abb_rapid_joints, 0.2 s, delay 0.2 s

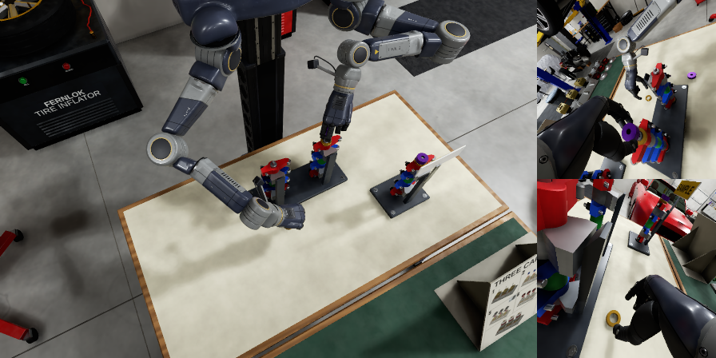R joints 56 61 -98 76 101 -62 -60, 451 -174 70, -17 4 -99, 25 97 0, 33, tips 15 14 124, 15 80 126, 6 44 74, -10 41 66, -21 39 60. L joints 37 83 -87 134 57 -74 54, 325 20 270, 0 0 -100, -71 70 0, 26, tips 15 -24 125, 24 -66 125, 6 -65 125, -10 -43 56, -22 -42 51. Torso joints 637. Base. Camera 819 -413 1094, -45 21 -87, 45 89 -2
T_ROB_R: MoveAbsJ [55.9,61.1,-98.3,76.2,101.2,-62.3,-60.5], vmax, fine, tool0;
T_ROB_R: g_MoveTo 32.7;
T_ROB_R: Set_thumb [15.0,14.1,124.2];
T_ROB_R: Set_index [14.6,79.8,125.8];
T_ROB_R: Set_middle [5.8,43.8,74.4];
T_ROB_R: Set_ring [-10.2,40.6,65.8];
T_ROB_R: Set_little [-21.2,39.1,59.5];
T_ROB_L: MoveAbsJ [36.7,83.1,-87.1,133.8,57.4,-74.3,54.4], vmax, fine, tool0;
T_ROB_L: g_MoveTo 26.0;
T_ROB_L: Set_thumb [15.5,-24.5,124.5];
T_ROB_L: Set_index [23.8,-65.8,125.4];
T_ROB_L: Set_middle [6.3,-65.3,125.2];
T_ROB_L: Set_ring [-10.0,-43.4,55.7];
T_ROB_L: Set_little [-21.8,-41.5,51.1];
Set_torso [637.3];
Set_base [0.0,0.0,0.0];

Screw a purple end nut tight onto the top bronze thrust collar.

T_ROB_R: g_MoveTo 33.0;
T_ROB_R: Set_thumb [15.2,14.2,124.3];
T_ROB_R: Set_index [14.6,79.7,125.7];
T_ROB_R: Set_middle [5.8,43.9,74.6];
T_ROB_R: Set_ring [-10.3,40.7,65.4];
T_ROB_R: Set_little [-21.5,38.9,59.6];
T_ROB_L: MoveAbsJ [37.7,80.2,-92.0,133.6,52.0,-72.4,54.3], vmax, fine, tool0;
T_ROB_L: g_MoveTo 11.4;
T_ROB_L: Set_thumb [16.4,-40.3,121.0];
T_ROB_L: Set_index [22.3,-55.9,122.5];
T_ROB_L: Set_middle [6.1,-58.4,122.9];
T_ROB_L: Set_ring [-10.2,-43.7,55.5];
T_ROB_L: Set_little [-21.4,-41.5,51.1];
